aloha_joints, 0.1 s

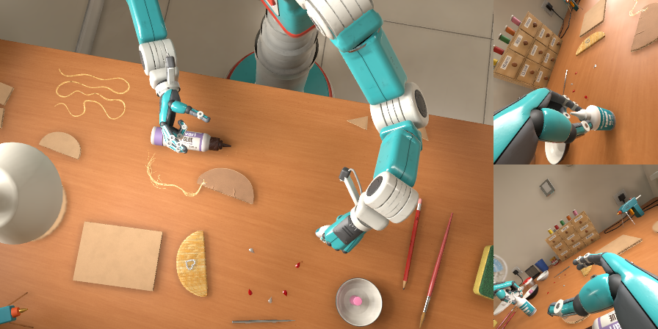R joints 64 17 -84 89 -134 -5 -78, 343 156 863, -34 94 1, 94 34 0, 56, tips 10 -2 82, 15 64 83, 4 64 83, -7 27 43, -14 26 39. L joints -10 47 60 102 63 -93 -17, 240 432 830, -3 -4 -100, -99 -15 3, 6, tips 10 -19 83, 10 -42 83, 5 -29 44, -7 -28 39, -15 -27 36. Torso joints 249. Camera 398 400 1701, -12 -17 -98, -82 57 0
[-0.175, 0.823, 1.055, 1.779, 1.102, -1.616, -0.305, 0.09, 0.010, -0.019, 0.083, 0.010, -0.042, 0.083, 0.005, -0.029, 0.044, -0.007, -0.028, 0.039, -0.015, -0.027, 0.036, 1.113, 0.291, -1.463, 1.556, -2.339, -0.089, -1.370, 0.88, 0.010, -0.002, 0.082, 0.015, 0.064, 0.083, 0.004, 0.064, 0.083, -0.007, 0.027, 0.043, -0.014, 0.026, 0.039, 0.249]

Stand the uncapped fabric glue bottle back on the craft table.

[-0.172, 0.839, 1.065, 1.787, 1.111, -1.637, -0.291, 0.19, 0.010, -0.014, 0.083, 0.010, -0.047, 0.083, 0.005, -0.029, 0.044, -0.007, -0.028, 0.039, -0.014, -0.027, 0.036, 1.112, 0.292, -1.463, 1.557, -2.339, -0.089, -1.370, 0.88, 0.009, -0.002, 0.082, 0.015, 0.065, 0.083, 0.004, 0.064, 0.083, -0.007, 0.027, 0.043, -0.014, 0.026, 0.039, 0.249]
